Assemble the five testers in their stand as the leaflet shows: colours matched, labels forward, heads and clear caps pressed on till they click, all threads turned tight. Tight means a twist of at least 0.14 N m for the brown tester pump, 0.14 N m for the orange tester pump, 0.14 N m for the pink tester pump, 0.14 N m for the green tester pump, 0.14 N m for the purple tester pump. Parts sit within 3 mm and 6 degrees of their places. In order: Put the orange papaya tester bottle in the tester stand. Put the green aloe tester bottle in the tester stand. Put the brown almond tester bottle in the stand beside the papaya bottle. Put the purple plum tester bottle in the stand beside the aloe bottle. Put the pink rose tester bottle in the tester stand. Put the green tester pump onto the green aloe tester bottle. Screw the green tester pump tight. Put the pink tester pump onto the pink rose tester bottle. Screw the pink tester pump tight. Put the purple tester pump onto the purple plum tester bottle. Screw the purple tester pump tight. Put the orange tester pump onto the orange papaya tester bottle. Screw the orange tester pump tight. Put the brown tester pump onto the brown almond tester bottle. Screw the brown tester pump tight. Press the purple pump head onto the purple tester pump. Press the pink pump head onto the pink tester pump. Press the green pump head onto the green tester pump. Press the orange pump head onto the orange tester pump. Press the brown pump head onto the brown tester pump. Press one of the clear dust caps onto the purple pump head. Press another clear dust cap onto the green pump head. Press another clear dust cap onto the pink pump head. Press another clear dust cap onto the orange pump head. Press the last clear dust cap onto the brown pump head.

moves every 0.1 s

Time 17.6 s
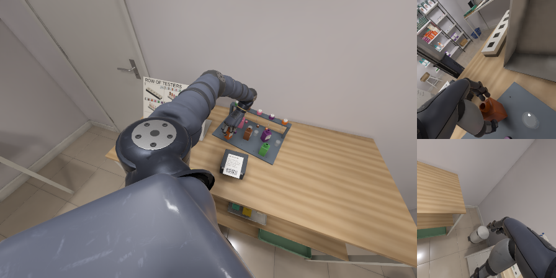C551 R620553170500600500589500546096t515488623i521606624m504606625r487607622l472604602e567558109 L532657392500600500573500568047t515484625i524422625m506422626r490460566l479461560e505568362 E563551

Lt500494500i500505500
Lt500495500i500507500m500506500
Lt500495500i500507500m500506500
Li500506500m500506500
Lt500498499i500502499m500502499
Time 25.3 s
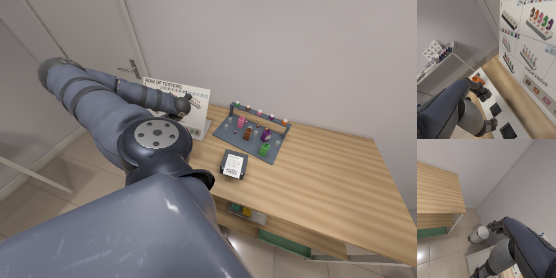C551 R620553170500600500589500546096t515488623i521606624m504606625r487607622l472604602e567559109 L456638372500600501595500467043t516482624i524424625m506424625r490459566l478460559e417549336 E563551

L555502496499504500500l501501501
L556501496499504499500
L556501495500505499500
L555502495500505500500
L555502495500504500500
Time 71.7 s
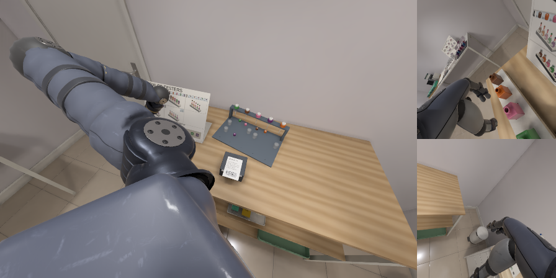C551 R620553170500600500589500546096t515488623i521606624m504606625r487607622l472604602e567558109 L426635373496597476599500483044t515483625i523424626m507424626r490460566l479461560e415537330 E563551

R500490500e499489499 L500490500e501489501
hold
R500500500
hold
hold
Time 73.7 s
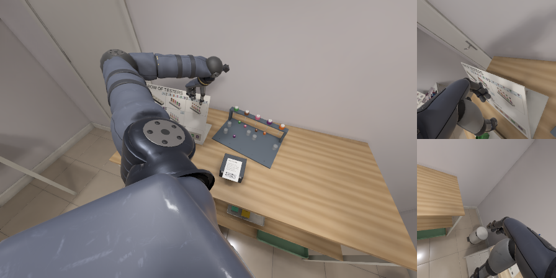C551 R620553170500600500589500546096t515488623i521606624m504606625r487607622l472604602e567558109 L490614408491599491566499425042t515482625i523425626m507425626r490460566l479461560e439551355 E563551

L549489526503515497500
L549489526502515497500
L549489526502515497500
L549490527502515497500
L549490527502515497500
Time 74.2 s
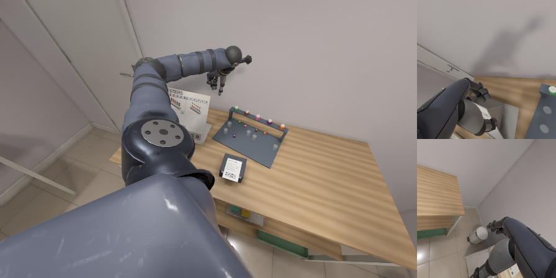C551 R620553170500600500589500546096t515488623i521606624m504606625r487607622l472604602e567558109 L516608422494600496543499410042t515482625i523425626m507425626r490460566l479461560e456559363 E563551

L549489527502515497500
L549490527502515497500e538504507
L549494527502515497500
L547500526502514497500
L539519522502512497500
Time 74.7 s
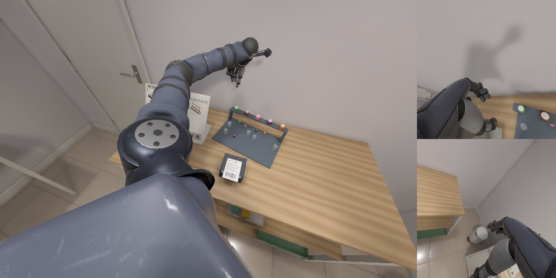C551 R620553170500600500589500546096t515488623i521606624m504606625r487607622l472604602e567558109 L539605435498600498520499402042t515482625i523425626m507425626r490460566l479461560e478562366 E563551

L530537517502509497500
L516550510501505498500
L505556504501502499500
L499558500
L499555499
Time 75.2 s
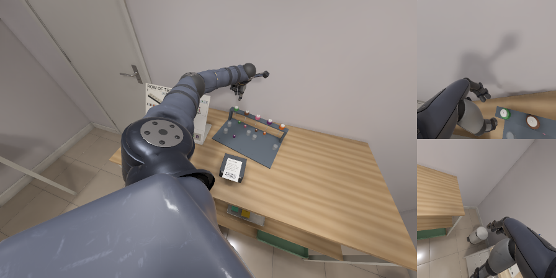C551 R620553170500600500589500546096t515488623i521606624m504606625r487607622l472604602e567558109 L548633440500600499511499401042t515482625i523425626m507425626r490460566l479461560e488571365 E563551

L499545500
L500532500
L500517500
L499505500500500500500
L499499500
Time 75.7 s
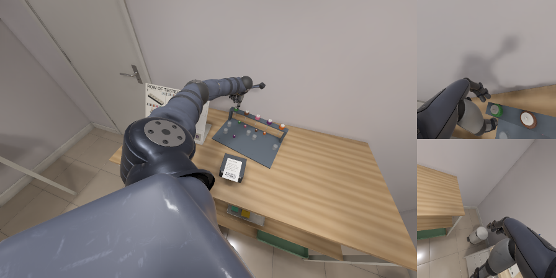C551 R620553170500600500589500546096t515488623i521606624m504606625r487607622l472604602e567558109 L548645440500600499511499401042t515482625i523425626m507425626r490460566l479461560e491577363 E563551

hold
hold
hold
L501509500
L502518501
L502523500
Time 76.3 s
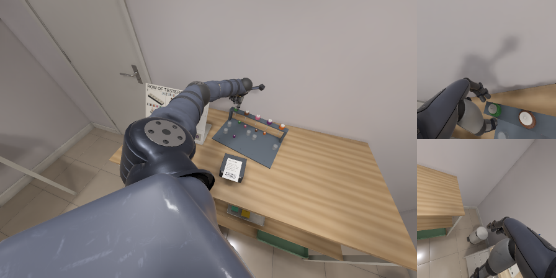C551 R620553170500600500589500546096t515488623i521606624m504606625r487607622l472604602e567558109 L548648440500600499511499401042t515482625i523425626m507425626r490460566l479461560e493578362 E563551

L501520500
L500512500
hold
hold
hold
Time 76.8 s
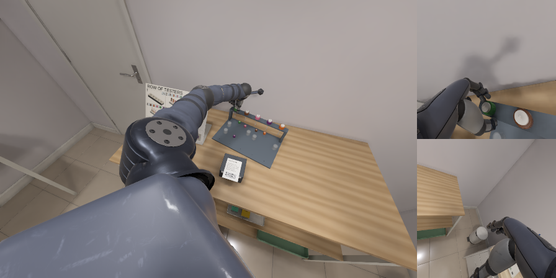C551 R620553170500600500589500546096t515488623i521606624m504606625r487607622l472604602e567558109 L548654440500600499511499401042t515482625i523425626m507425626r490460566l479461560e496581361 E563551

hold
Lt500494500i500506500m500505500
Lm500506500
Lt500494500i500507500m500506500
Lt500494500i500507500m500506500
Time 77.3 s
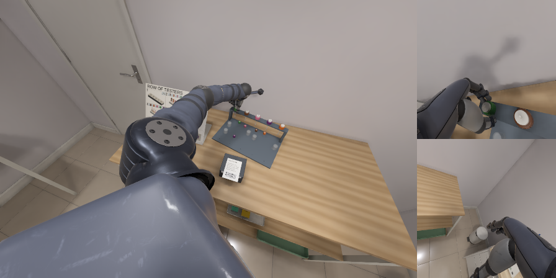C551 R620553170500600500589500546096t515488623i521606624m504606625r487607622l472604602e567558109 L548654440500600500511500401031t515476625i523431626m507430626r490460566l479461560e496581361 E563551

Lt500494500i500507500m500506500
Lt500494499i500507499m500506499
Lt500499499i500502499m500503499
Lt501490497i499506498m500504498r500499499l500500499
Lt502480494i499509497m499507497r500500497l501500497
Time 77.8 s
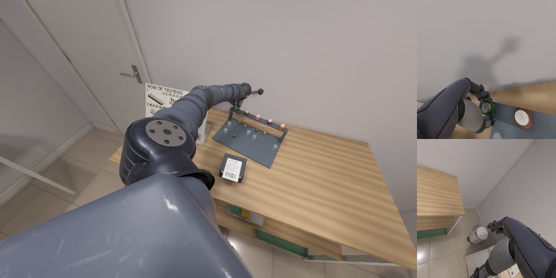C551 R620553170500600500589500546096t515488623i521606624m504606625r487607622l472604602e567558109 L548654440500600500511500401022t515473624i524437625m507435625r490460565l479461559e496581361 E563551

Lt503474492i498512496m499510496
L500498500r500500497
L500488500r500500497l501500497
L500475500i498513496r500500497
L500463500t502477492r500500497
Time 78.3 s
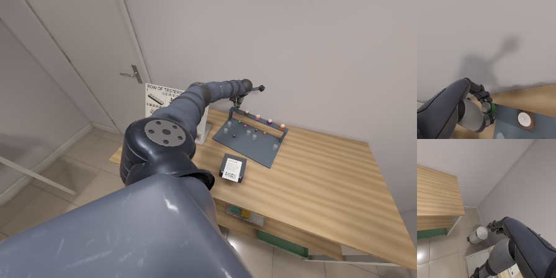C551 R620553170500600500589500546096t515488623i521606624m504606625r487607622l472604602e566558109 L548647440500600500512500401020t515471624i524437626m506435625r491460561l480461555e493579362 E563551

L498457499500499500500r500500497l500500498
L495458495500492500500
L490466491500483500500
L485481486500473500500m500511496r499499498l500499499
L480493483499465500500
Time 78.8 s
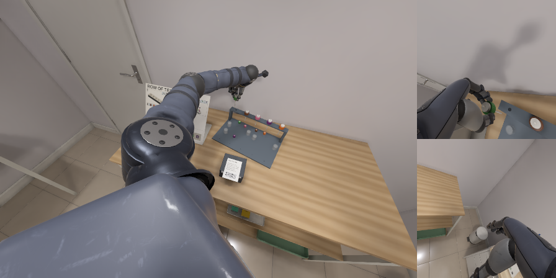C551 R620553170500600500589500546096t515488623i521606624m504606625r487607622l472604602e567558109 L543630436501600501540500408020t514471624i524437626m506435625r490460558l479460553e488571365 E563551

L478500481499461501500
L477501480499460501500t503478493r500499499l500499499
L477501479500460501500
L477500479500460501500
L477500479499460500500r500498499l500499499
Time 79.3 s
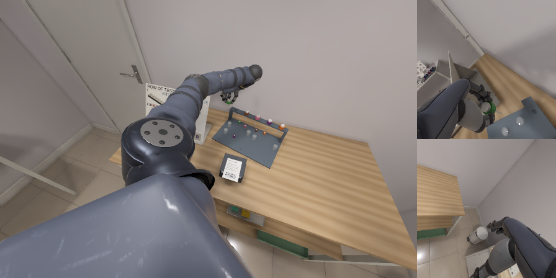C551 R620553170500600500589500546096t515488623i521606624m504606625r487607622l472604602e567558109 L532630426500600501587500451020t514471624i524437626m506435625r490459557l478459551e491572364 E563551

L477501480499460500500
L477501480499460501500
L477501480499460501500e501495501
L477501480499460500500e495484504
L476500480499460500500e490480505
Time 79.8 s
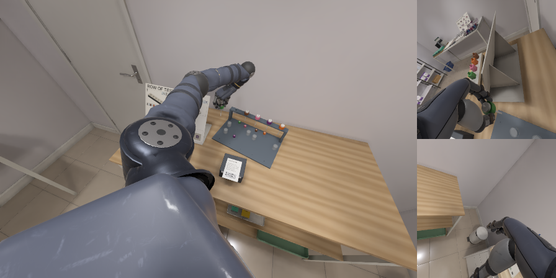C551 R620553170500600500589500546096t515488623i521606624m504606625r487607622l472604602e566558109 L519630415500600501596500528020t514471624i524437626m506435625r490457556l478458551e491570365 E563551

L476499480499460500500e485483504
L476499480499460500500e479489503
L476500480499459500500e473494502
L476500480499459500500
L477500480499460500500
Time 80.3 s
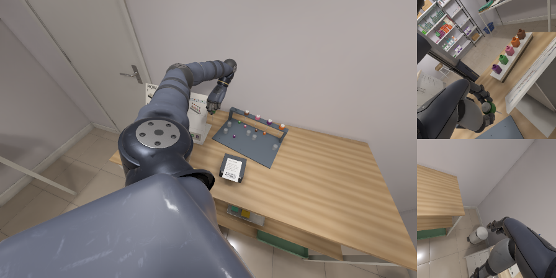C551 R620553170500600500589500546096t515488623i521606624m504606625r487607622l472604602e566558109 L507630404499600500553500585020t514471624i524437626m506435625r490457556l478458551e478565366 E563551

L476500480499460499500
L476500480499460499500
L475499480499460499500t504477493
L475499480499460499500
L474499480499459499500
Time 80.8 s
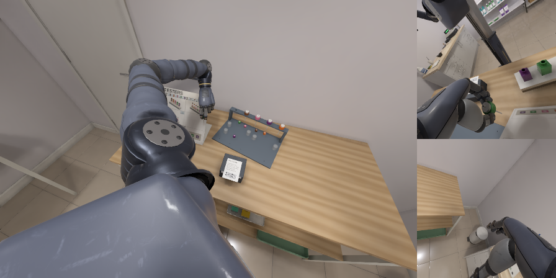C551 R620553170500600500589500546096t515488623i521606624m504606625r487607622l472604602e567558109 L495629395500600500491500600020t515471624i524437626m506436625r490457556l478458551e452559361 E563551

L474499480499459500500
L472499481500460500500e452473473
L471499481500460499500e453475468
L470499481500459498500
L468499481500460499500
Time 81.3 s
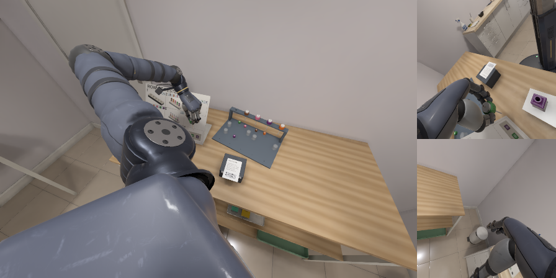C551 R620553170500600500589500546096t515488623i521606624m504606625r487607622l472604602e567558109 L479629383501600500422501562020t516472625i524437626m506436625r490457556l478458551e428545346 E563551

L465499482500460500500
L463499482499460499500
L461498482500461499500e470480451
L457497482500461500500e473482448
L454498483500461500500
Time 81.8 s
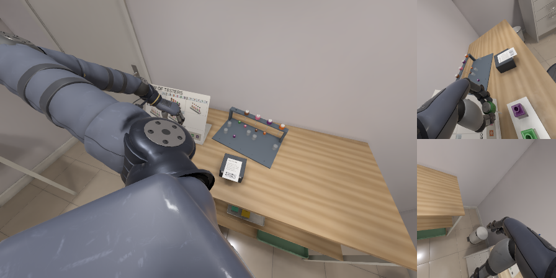C551 R620553170500600500589500546096t515488623i521606624m504606625r487607622l472604602e567558109 L458628374501600500400501495020t516472625i524437626m506436625r490457556l478458551e411533321 E563551

L453505484500462499500
L457512485500466500500
L473520490500479500500
L490523497500492500500
L499517501
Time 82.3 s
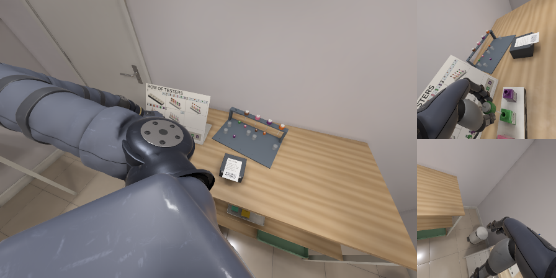C551 R620553170500600500589500546096t515488623i521606624m504606625r487607622l472604602e567558109 L444636369502600501411502455020t516472625i524437626m506436625r490457556l478458551e405533306 E563551

hold
hold
hold
hold
hold
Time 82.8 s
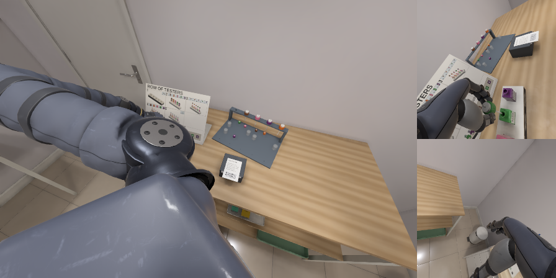C551 R620553170500600500589500546096t515488623i521606624m504606625r487607622l472604602e567558109 L444636369501600501410502456020t516472625i524437626m506436625r490457556l478458551e405534307 E563551

L500506501500500501500
L500513501t502477492i497514495m500510496
L500523501
L500531500e497526508
L500532500e497527506
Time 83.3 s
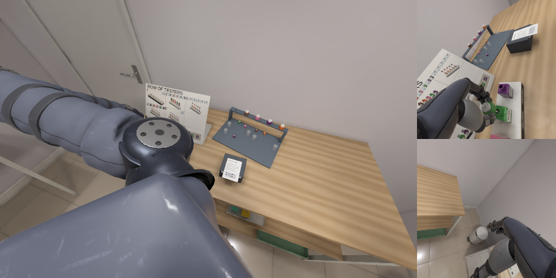C551 R620553170500600500589500546096t515488623i521606624m504606625r487607622l472604602e567558109 L444647369501600501410501456021t515472624i523437626m506436625r490457556l478458551e404540309 E563551

L501526500e499523507
L500514500e500511504
L500504500e500503501
hold
hold
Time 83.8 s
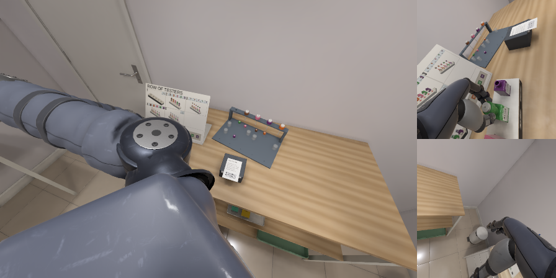C551 R620553170500600500589500546096t515488623i521606624m504606625r487607622l472604602e567558109 L444652369501600501410501456021t515472624i523437626m506436625r490457556l478458551e404546311 E563551

hold
L500500500
L500501500
L500502500
L500502500
L500502500
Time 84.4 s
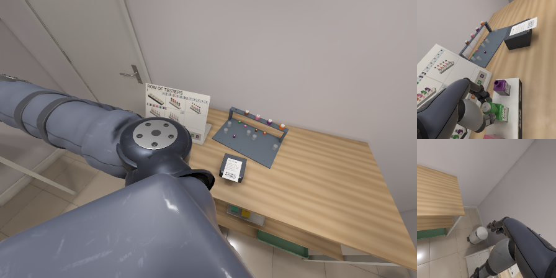C551 R620553170500600500589500546096t515488623i521606624m504606625r487607622l472604602e567558109 L444653369500600501410501456021t515472624i523437626m506436625r490457556l478458551e404546311 E563551

L500503500
L501504500
L501504501
L500505501
L500504500
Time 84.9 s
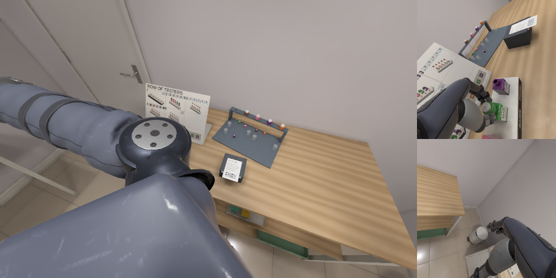C551 R620553170500600500589500546096t515488623i521606624m504606625r487607622l472604602e567558109 L444655369501600501410501456021t515472624i523437626m506436625r490457556l478458551e404548312 E563551

hold
hold
hold
L500500500500515500500
L500500500500532500500t501477492i498513496
L500500501500545500500e510514526
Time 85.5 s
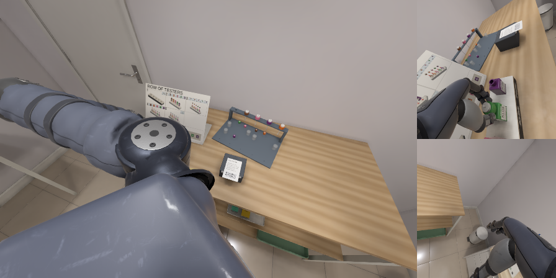C551 R620553170500600500589500546096t515488623i521606624m504606625r487607622l472604602e567558109 L444656369501600501403501476021t515472624i523437626m506436625r490457556l478458551e405550315 E563551

L500501501499553500500
L500501501499556501500
L500500501500557501500e524506540
L500500501500557500500
L500500501500557500500
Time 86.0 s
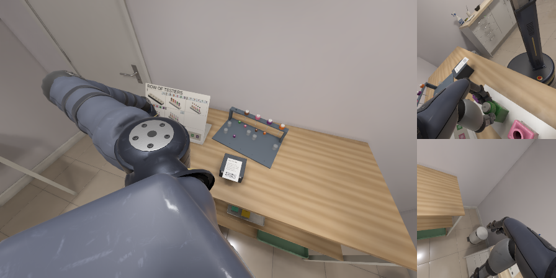C551 R620553170500600500589500546096t515488623i521606624m504606625r487607622l472604602e567558109 L444656369501600500428500569021t515472624i523437626m506436625r490457556l478458551e415554334 E563551

L500500500500557501500e526499531
L500500500500558501500
L500500500500558501500e519498519
L501501500499557501500
L501500500500557501500e509498508
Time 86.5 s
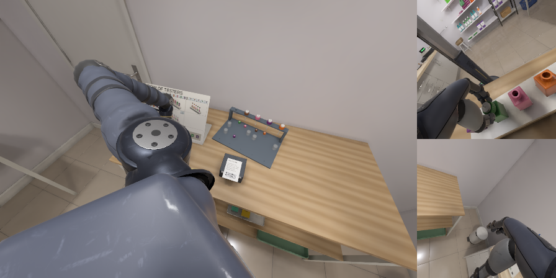C551 R620553170500600500589500546096t515488623i521606624m504606625r487607622l472604602e567558109 L444656369500600499524501597021t515472624i523437626m506436625r490457556l478458551e426553346 E563551

L500500500500557500500
L500500500500557500500
L501501500500557500500e498493498
L501500500501557500500
L501500500501557500500e492490492
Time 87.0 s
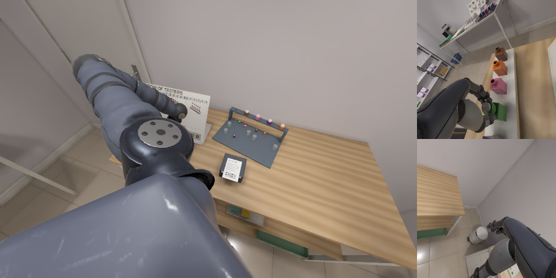C551 R620553170500600500589500546096t515488623i521606624m504606625r487607622l472604602e567558109 L444656369500600500596500527021t515472624i523437626m506436625r490457556l478458551e426550345 E563551

L501500500500557500500
L501500500500556500500e491485489
L500500499501553500500
L500500499501547500500e490483487
L500500499500529500500
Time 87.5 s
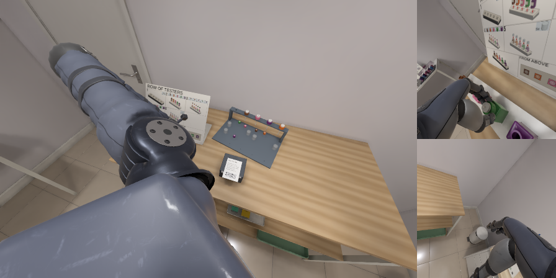C551 R620553170500600500589500546096t515488623i521606624m504606625r487607622l472604602e567558109 L444656369499600500576501434021t515472624i523437626m506436625r490457556l478458551e422542340 E563551

hold
hold
hold
Lt500488497i499507498m500505498
L500499500t501500500i500501500m500501500
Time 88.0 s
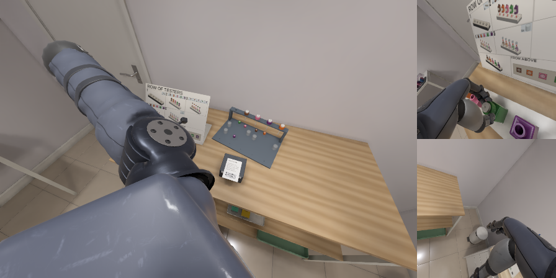C551 R620553170500600500589500546096t515488623i521606624m504606625r487607622l472604602e567558109 L444656369499600500570501428021t515472624i523436626m506435625r490457556l478458551e421541339 E563551

Lt500502500i500498500m500499500
L500498500500498500500t500502500i500497500m500497500
L500499500500485500500t500503500i500496500m500496500
L500499500501470500500t500506500i500491500m500492500r500501502l500501501
L500500501500456500500t500505500i500493500m500494500r500503503l501503503e505516509
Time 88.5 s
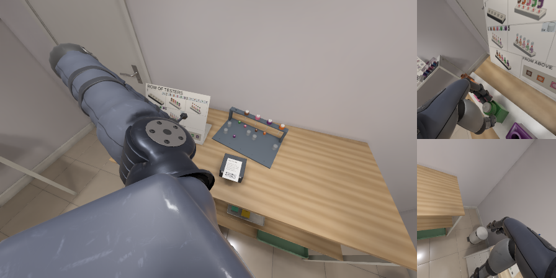C551 R620553170500600500589500546096t515488623i521606624m504606625r487607622l472604602e567558109 L444656369499600501588501452034t515478625i523429626m506429626r490458557l478459551e422543341 E563551

L499501501500448500500r500502506l501502505
L500500500500444500500i500499500r500501504
L500500500499443500500r500500503l500500502
L500500500499443500500r500499504l500500503e506513507
L500500500500443500500
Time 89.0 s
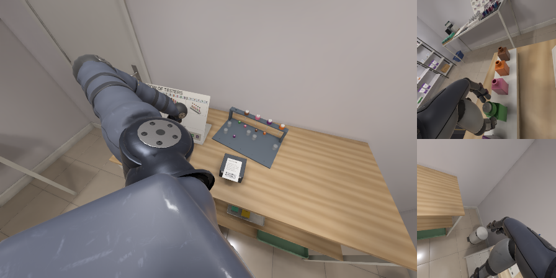C551 R620553170500600500589500546096t515488623i521606624m504606625r487607622l472604602e566558109 L444656369499600500586501550038t515480625i523427626m506427626r490459563l478461557e426551345 E563551

L500500500500443499500r500500502l500500503
L499500500500443499500t500499500r500500502e499506500
L499500501500443500500r500501501
L499500501500443500500l501500501e490506492
L499500500500443500500
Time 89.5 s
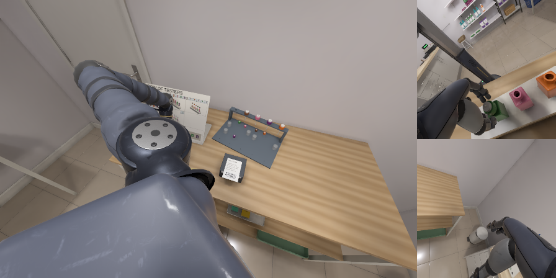C551 R620553170500600500589500546096t515488623i521606624m504606625r487607622l472604602e566558109 L444656369499600500499500600037t515479625i523427626m506427626r490460566l479461559e425554344 E563551

L499500499500443499500
L498500499500443499500e477501476
L498500499501443500500
L499500499501443500500e472500464
L499500499500443500500
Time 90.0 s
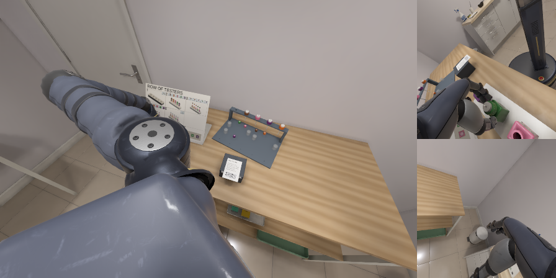C551 R620553170500600500589500546096t515488623i521606624m504606625r487607622l472604602e567558109 L444656369500600500413500549037t515479625i523427626m506427626r490460566l479461559e414554332 E563551

L499500499500443499500
L499500499501444500500e478492459
L499500499501447500500
L500499499501453500500
L499499499501471500500
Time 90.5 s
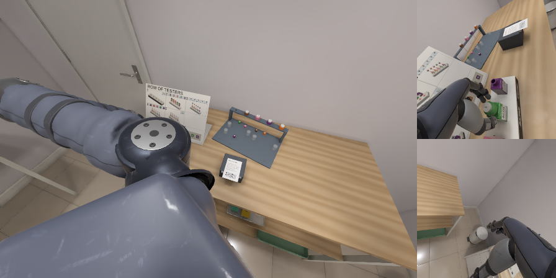C551 R620554170500600500589500546096t515488623i521606624m504606625r487607622l472604602e567558109 L444656369500600499409500459037t515479625i523427626m506427626r490460566l479461559e405550314 E563551

L499500499
hold
L500501500500500500500
L500500500
hold
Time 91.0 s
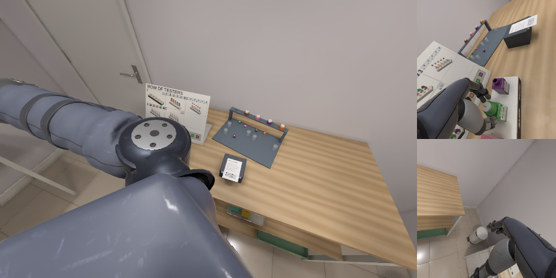C551 R620553170500600500589500546096t515488623i521606624m504606625r487607622l472604602e567558108 L444656369500600500410500455037t515479625i523427626m506427626r490460566l479461559e404549312 E563551

hold
hold
Lt500494500i500507500m500505500
hold
Li500507500m500506500
Lt500495500i500507500m500506500
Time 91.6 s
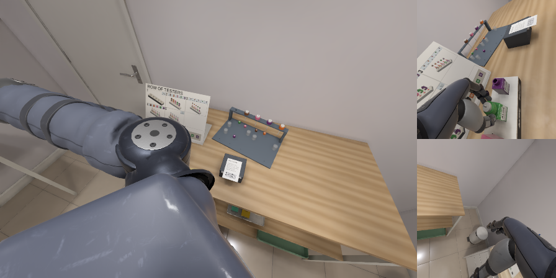C551 R620553170500600500589500546096t515488623i521606624m504606625r487607622l472604602e566558109 L444656369500600500410500456028t515474625i523433626m506431626r490460566l479461559e404549312 E563551

Lt500495500i500505500m500506500
Lt500500499i500502499m500506500
Lt501493498i500506498m500503499
Lt502481494i499512496m499507496r500500498l500500498
Lt503469489i498516495m499511494r500500497
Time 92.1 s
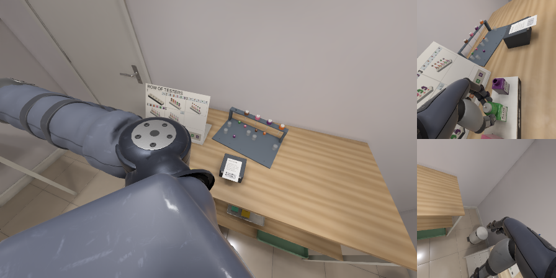C551 R620554170500600500589500546096t515488623i521606624m504606625r487607622l472604602e566558109 L444656369500600500410500456022t515473624i524436626m506436625r490460565l479461559e404549312 E563551

Lt503467487i497517494m499513494l500500497
L500500500500508500500i497517494r500500497
L500501500500523500500m500513494r500500497l501499498
L501502501500538500500t504469488i497518494l501499498e508513521
L500502501500549501500r500500497l501499498
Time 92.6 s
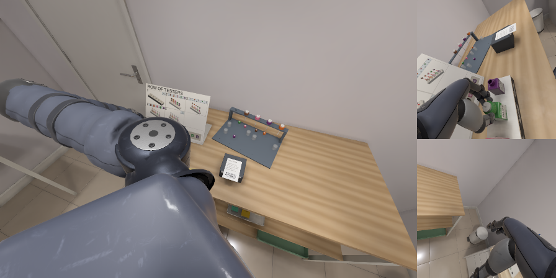C551 R620553170500600500589500546096t515488623i521606624m504606625r487607622l472604602e567558109 L444656369500600500401500485020t515471624i525437626m506437625r491460561l479460555e405552317 E563551

L500501500500555501500e518511537
L500501500500557501500r500499497l500500498
L500501501499557500500e525505539
L500501500499557501500l500500498
L500501500500557501500r499499498l500499498e526501533
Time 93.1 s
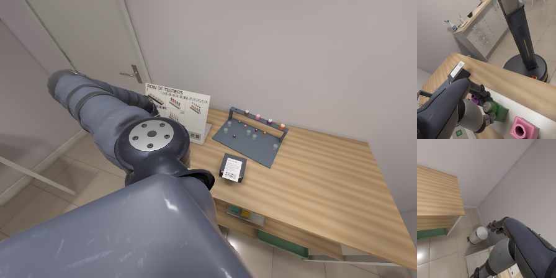C551 R620553170500600500589500546096t515488623i521606624m504606625r487607622l472604602e567558109 L444656369500600500436500577020t515471624i525437626m506437625r491459558l479460553e417554336 E563551

L500501500500557501500
L500501500500557501500
L500502500500558501500r500498499l500499499e516498516
L500501500500558500500
L500501500500557500500
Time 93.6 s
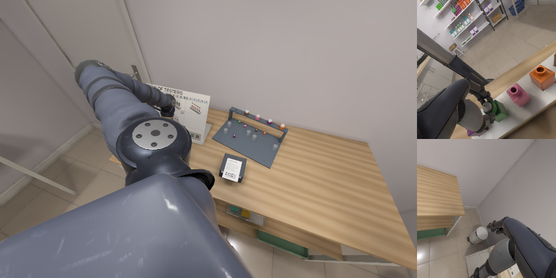C551 R620553170500600500589500546096t515488623i521606624m504606625r487607622l472604602e566558109 L444656369500600500535500594020t515471624i525437626m506437625r490457556l478458551e426553345 E563551

L500502500500557501500e503497503
L501501500500557501500
L501501500500557500500
L500502500500557500500e494490494
L500501500500557500500
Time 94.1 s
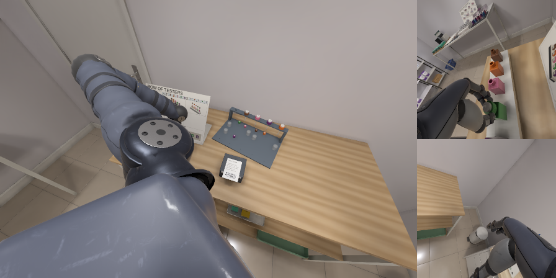C551 R620553170500600500589500546096t515488623i521606624m504606625r487607622l472604602e566558109 L444656369500600500599500516020t515471624i525437626m506437625r490457555l478458550e425550345 E563551

L500501500501557500500
L500502500501555500500e491484489
L500501500500551500500
L500501500500538500500
L500501499500519499500
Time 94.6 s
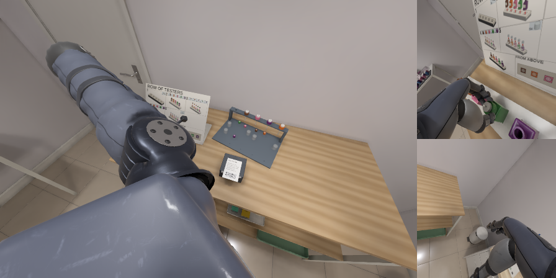C551 R620553170500600500589500546096t515488623i521606624m504606625r487607622l472604602e567558109 L444656369499600500572501431020t515471624i525437626m506437625r490457555l478458550e422541340 E563551

hold
hold
Li496519493
Lt501484495i497510497m500507497
Lt500499500i500500501m500501500
L500500501t500501500i500498500m500499500
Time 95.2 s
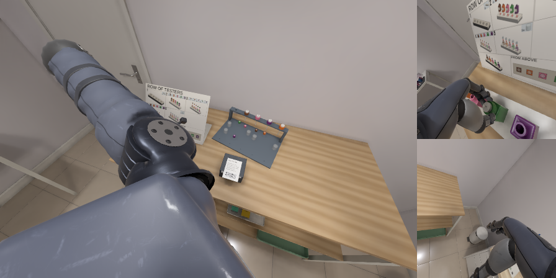C551 R620553170500600500589500546096t515488623i521606624m504606625r487607622l472604602e567558109 L444656369500600500569500428022t515473624i525435627m506436625r490457555l478458550e421541339 E563551

L500499501t500502500i501498500m500497500
L500499500500491500500t500503500i500497499m500496500e499505500
L500500500500477500500t500507500i500491499m500492500r500501502l500501501
L500500501500463500500i499492499m500493500r500504504l501502505
L500500501500451500500t500504500i499495500m500496500r500501505l500502504e509517512
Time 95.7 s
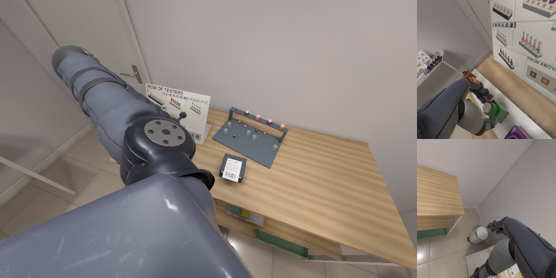C551 R620553170500600500589500546096t515488623i521606624m504606625r487607622l472604602e567558109 L444656369500600501592500460038t515480624i525427625m506428625r490459558l479460553e422544341 E563551

L501500500499445500500t500501500i499499500r500501503l501502506
L501500500499443500500r500500506l500501504e510518511
L500500501499443500500t500499500l501501504
L499500500500443500500l500500502
L499500500500443500500r500500502e503510504
